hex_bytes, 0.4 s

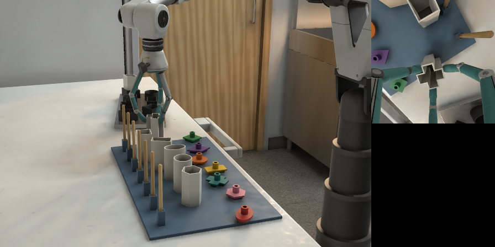R -90 474 1354, 0 100 0, -69 0 73, 41, tips 0 -27 199, 24 13 199, -23 13 199. Base. Camera 1425, 0 34 94, 100 0 0

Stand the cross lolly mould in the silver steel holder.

6CCAEF6498038017D2D95800800800800800800800800800800800800
